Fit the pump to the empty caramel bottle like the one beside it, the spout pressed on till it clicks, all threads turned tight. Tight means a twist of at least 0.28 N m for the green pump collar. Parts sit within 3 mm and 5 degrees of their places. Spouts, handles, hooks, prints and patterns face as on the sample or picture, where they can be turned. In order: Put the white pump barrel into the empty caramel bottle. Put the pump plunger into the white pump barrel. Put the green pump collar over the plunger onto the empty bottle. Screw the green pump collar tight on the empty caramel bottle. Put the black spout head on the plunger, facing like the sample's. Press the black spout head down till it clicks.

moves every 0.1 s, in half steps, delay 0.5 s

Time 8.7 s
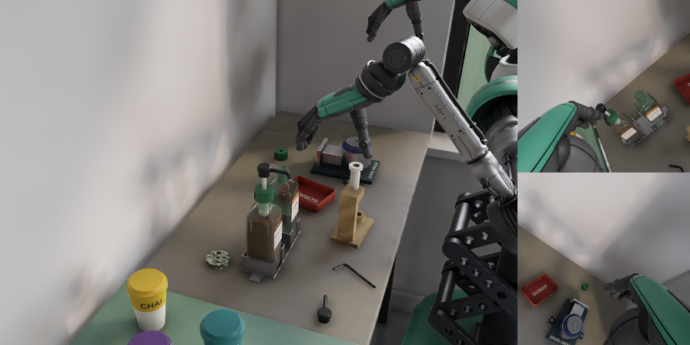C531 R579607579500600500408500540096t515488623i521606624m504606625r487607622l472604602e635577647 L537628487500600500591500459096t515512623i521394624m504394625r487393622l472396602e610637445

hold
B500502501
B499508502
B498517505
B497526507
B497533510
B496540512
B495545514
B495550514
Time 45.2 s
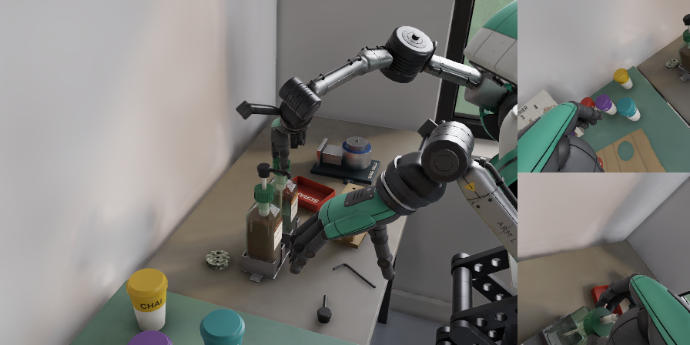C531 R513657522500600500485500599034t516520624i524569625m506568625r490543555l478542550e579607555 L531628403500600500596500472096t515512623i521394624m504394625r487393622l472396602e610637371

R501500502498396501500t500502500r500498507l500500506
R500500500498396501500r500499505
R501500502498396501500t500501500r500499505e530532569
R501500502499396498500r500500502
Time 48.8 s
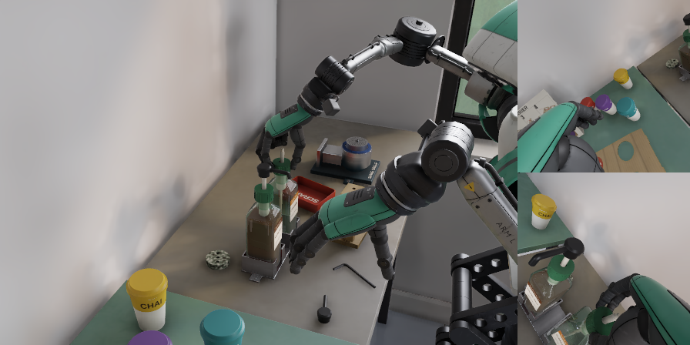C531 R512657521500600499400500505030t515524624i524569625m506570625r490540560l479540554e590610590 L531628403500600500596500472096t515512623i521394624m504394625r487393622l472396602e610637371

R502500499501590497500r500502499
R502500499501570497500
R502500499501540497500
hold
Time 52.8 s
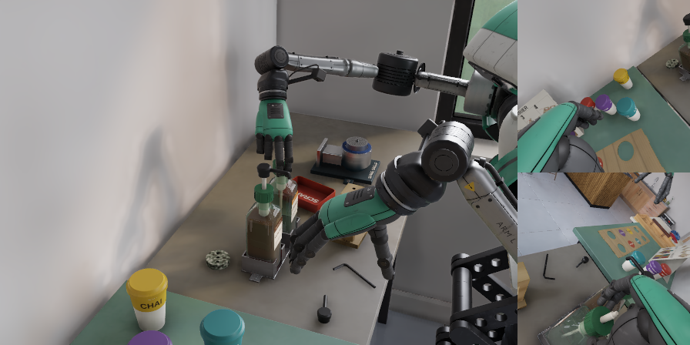C531 R512658521500600499507499400042t515518624i524575625m507576625r490540566l479539560e581628580 L531628403500600500596500472096t515512623i521394624m504394625r487393622l472396602e610637371

R501500502501576502500t503524494i499493498m499493497r500500497l500500497e537486562
R501500502500594500500t504530491i499487497m499488496l501500497
R502500499499602498500m500488496r500500497
R501500497497604499500i498485496m500486495r500500497l501501497e528450527
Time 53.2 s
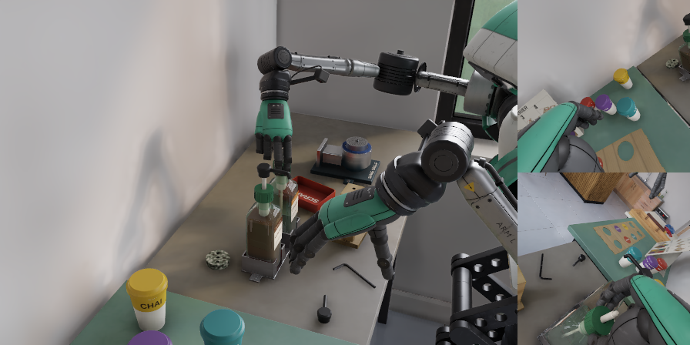C531 R512658521501600499499499400034t515521625i524570625m507570626r490540566l479539560e582628582 L531628403500600500596500472096t515512623i521394624m504394625r487393622l472396602e610637371

R501500497500604500500
R502500499500606500500t504527491r500500497
R501500497500606500500r500500497l500500498
R500500500500606500500e476460446
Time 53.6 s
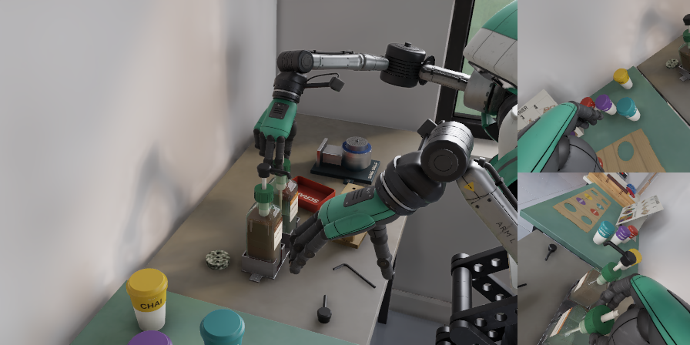C531 R512658522500600500451500413030t515524624i524570625m506569625r490540564l479539557e588626593 L531627403500600500596500472096t515512623i521394624m504394625r487393622l472396602e610637371

R499500498502606499500r500501497l500500498
R499500498502608499500e464470418
R499500498502608499500
R500500500502606499500t505528491r499501499l500501499e464492404
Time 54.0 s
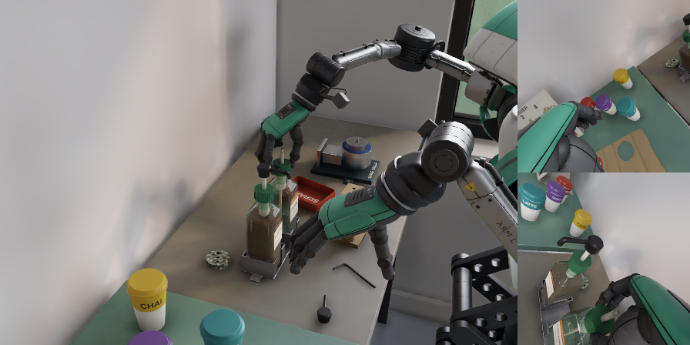C531 R512658522500600500405500468030t514524624i524570625m506569625r490540561l479540555e592616595 L531628403500600500596500472096t515512623i521394624m504394625r487393622l472396602e610637371

R500500500501606497500
R500500500501604497500e472510398
R502500499502590496500r500502499l500501499
R503500498502570496500
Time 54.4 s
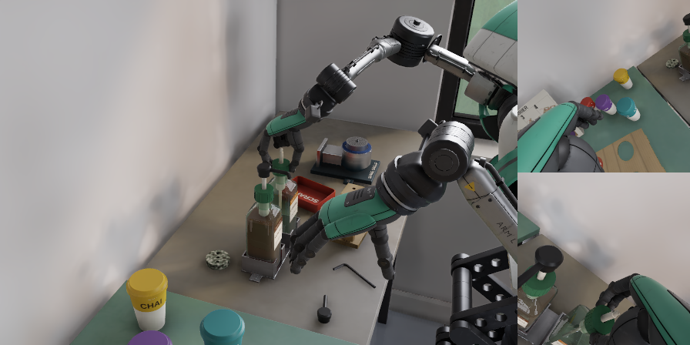C531 R512658521500600499409500541030t514524624i524570625m506569625r491541557l479540552e586609582 L531627403500600500596500472096t515512623i521394624m504394625r487393622l472396602e610637371

R503500498501542497500
R503500501500516500500
hold
hold
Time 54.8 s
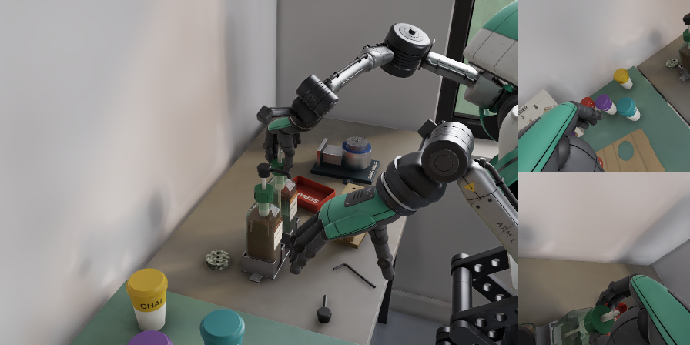C531 R512658522499600499461501592030t515524624i524570625m506569625r490541557l479541552e580609563 L531628403500600500596500472096t515512623i521394624m504394625r487393622l472396602e610637371

hold
R500500500500496500500t503521494i498489497m500490497
R500498500500492500500t501507498i499496499m500497499
R500498500500488500500t500499500i500501500m500501500
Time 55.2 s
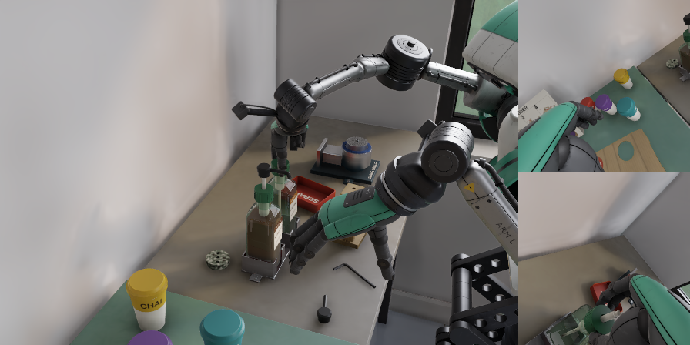C531 R512658521500600499493501600030t515524624i524570625m506569625r490543556l478542551e578612554 L531628403500600500596500472096t515512623i521394624m504394625r487393622l472396602e610638371

R502498499500484500500t500499500i500501500m500501500
R502498499500468500500t500499500i500502500m500502500
R502498499500450500500t500499500i500502500m500502500e511480545
R500498500500426500500t499495500i500505500m500505500r500499501l500499501
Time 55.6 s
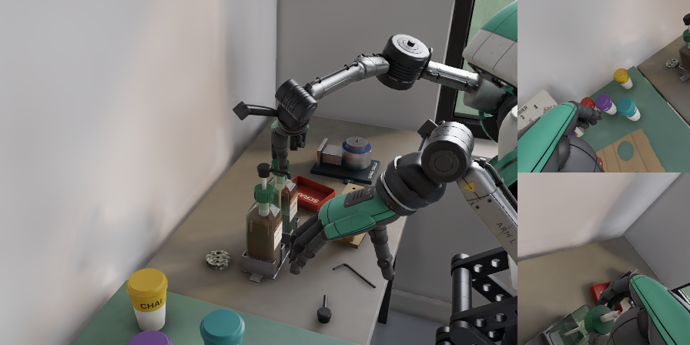C531 R512658521500600499491501600030t515524624i524570625m506569625r490543556l478542551e578612554 L531628403500600500596500472096t515512623i521394624m504394625r487393622l472396602e610637371

R500498500500406500500t499495500i500504500m500506500r500499502
R501500502498396501500t499497500i500502500m500504500r500498506l500499504
R501498502498396501500m500501500r500499504l501499504e534502597
R501500502497396499500l501499506
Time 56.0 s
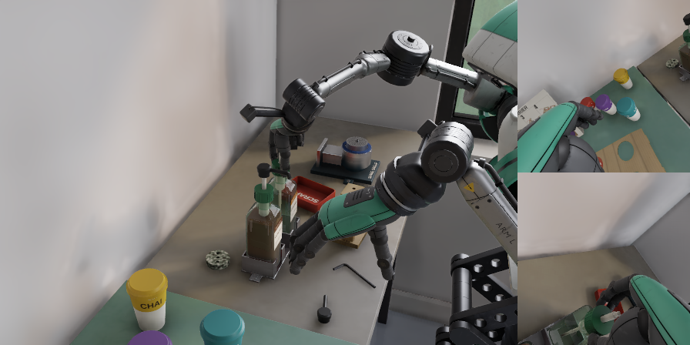C531 R512658521500600500474500596035t516522624i524572625m506571625r490543556l478542551e578611558 L531628403500600500596500472096t515512623i521394624m504394625r487393622l472396602e610638371

R502498499499396498500i499500500r500498503
R503502501500396500500r500498503l500500503e532534572
R500500500498396501500r500499503l500500502
R498500501497396499500r500500502
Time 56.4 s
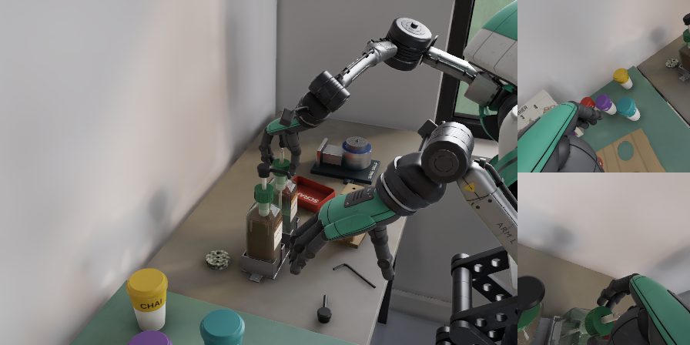C531 R512658521500600500415500552044t515517624i524576625m506577625r490541560l478540554e585608579 L531628403500600500596500472096t515512623i521394624m504394625r487393622l472396602e610637371

R497498502497396499500
R497498502497396499500r500501502
R498500501497394499500e478544481
R500502500497394499500
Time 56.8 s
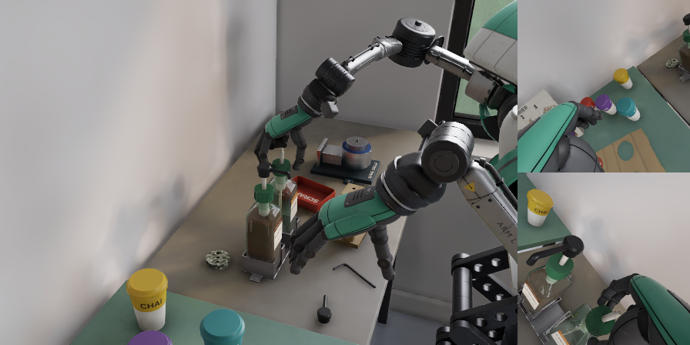C531 R513658521500600501401500489044t515517624i523576625m506576625r490539563l478540558e590612590 L531628403500600500596500472096t515512623i521394624m504394625r487393622l472396602e610637371

R500500500498398501500
R500498500498410501500
R500500500500430500500
R500500500500460500500
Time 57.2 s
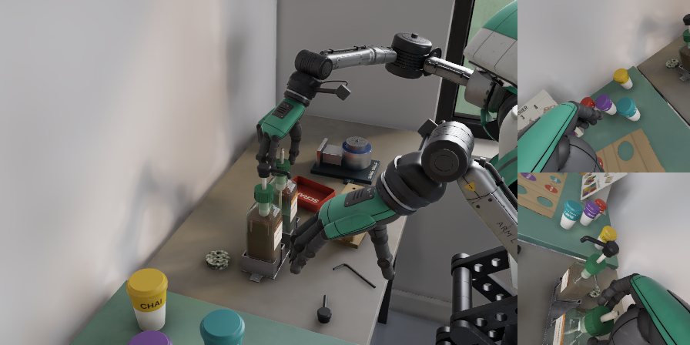C531 R512658522501600500441500419044t515517624i523576625m506576625r490540566l478539559e590624594 L531628403500600500596500472096t515512623i521394624m504394625r487393622l472396602e610637371

hold
hold
hold
hold
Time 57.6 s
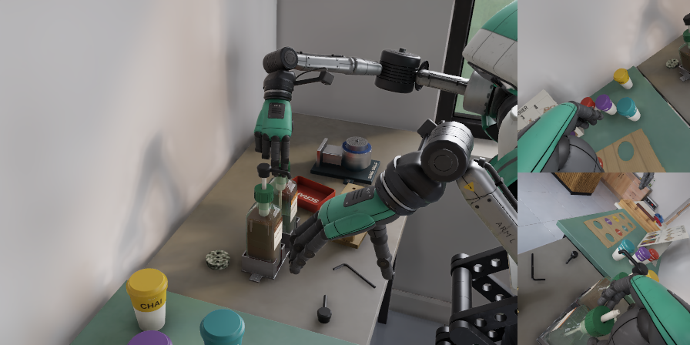C531 R512658522500600499495499400044t515517624i523576625m506576625r490540566l478539559e583628585 L531628403500600500596500472096t515512623i521394624m504394625r487393622l472396602e610637371

R502500499501504502500t500503500i500497500m500497500
R502500499501508502500t500505500i500495500m500495500
R500500500500512500500m500495500e505494511
R500500500500516500500t500504500i500495500m500495500
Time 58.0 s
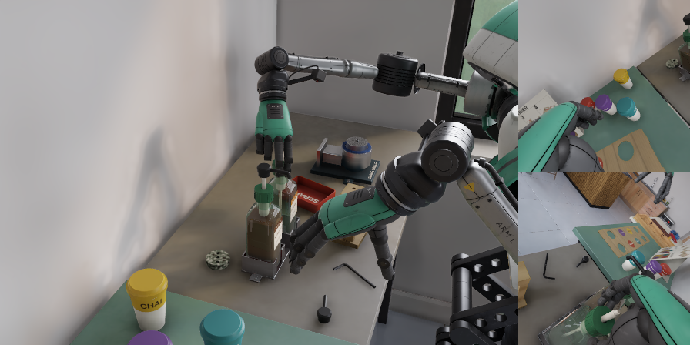C531 R512658522500600499507499400044t515517624i523576625m506576625r490540566l478539559e581628580 L531628403500600500596500472096t515512623i521394624m504394625r487393622l472396602e610637371

R500500500500532500500t500504500i500495500m500495500
R500502500500550500500t501500500i500499500m500499500
R500500500500574500500t502511498i500496499m500496498r500500499e534486557
R500500500500594500500t503522494i499492497m499491496r500500497l500500497
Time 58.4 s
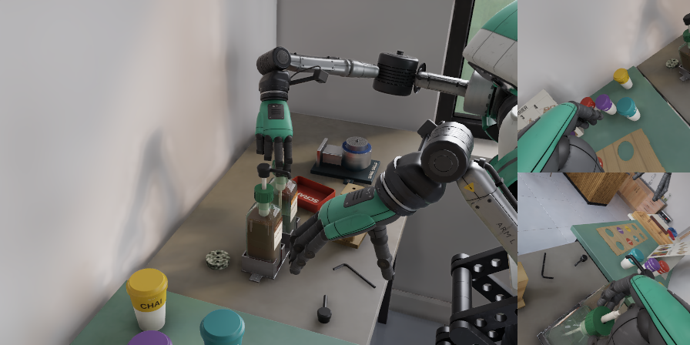C531 R512658521500600499503499400037t515520624i523573625m506573625r490540566l479539559e581628581 L531628403500600500596500472096t515512623i521394624m504394625r487393622l472396602e610637371

R502500499500604500500t503529491i498487496m499487495l501500497
R502500499500606500500r500500497e526450524
R501500497498604501500t502527492i498486497m500487496r500500497l501501498
R499500498497606499500l500500498e503442483
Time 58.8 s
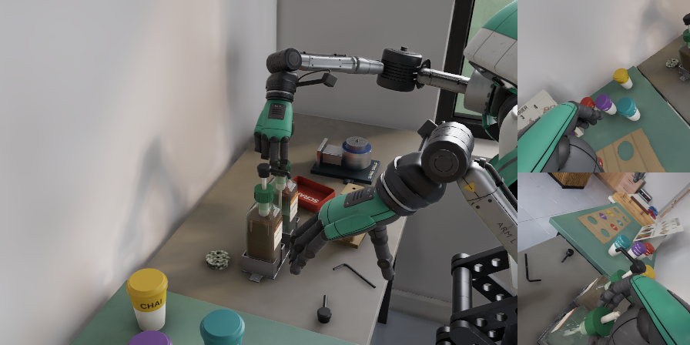C531 R512658521500600500476500403034t514521625i524570626m506570626r490540566l479539559e584628587 L531628403500600500596500472096t515512623i521394624m504394625r487393622l472396602e610637371

R499500498499606498500r500500497l500500498
R497500499500606500500t503528491r500500497l500500498
R496500498502606499500
R497500499502608499500r500501497l500501498e466474417
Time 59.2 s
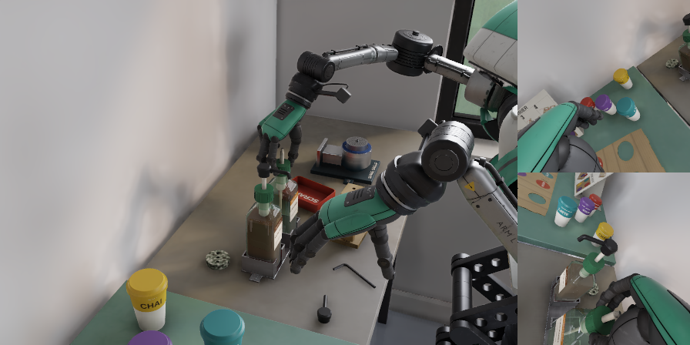C531 R512658522500600501417500444030t515524624i523570625m506569625r490540563l479539556e591620596 L531628403500600500596500472096t515512623i521394624m504394625r487393622l472396602e610637371

R499500498502608499500
R499500498502606499500e468490403
R499502498501606497500t504527491r499501499l500501499
R500500500502604499500
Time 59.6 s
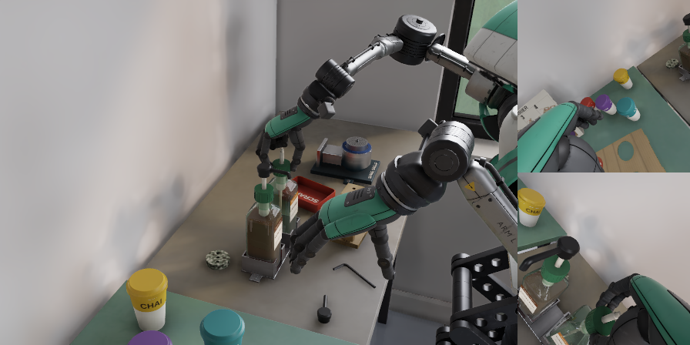C531 R512658521500600499401500514030t514523624i524569625m506569625r490540559l479540554e590610590 L531628403500600500596500472096t515512623i521394624m504394625r487393622l472396602e610637371

R502500499501590497500e474538416
R503500498501570497500m500486495r500501499
R502500499501540497500
R502500499
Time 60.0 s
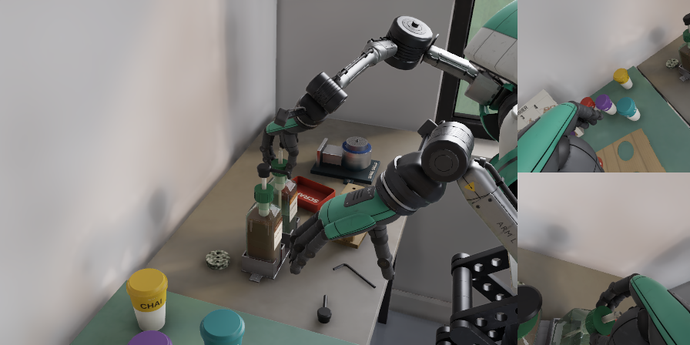C531 R512658521499600499437500578030t514524624i524569625m506569625r491541557l478541552e583607572 L531628403500600500596500472096t515512623i521394624m504394625r487393622l472396602e610637371

hold
R502500499500500500500
R502500499
Rt502521494i499489497m500490496
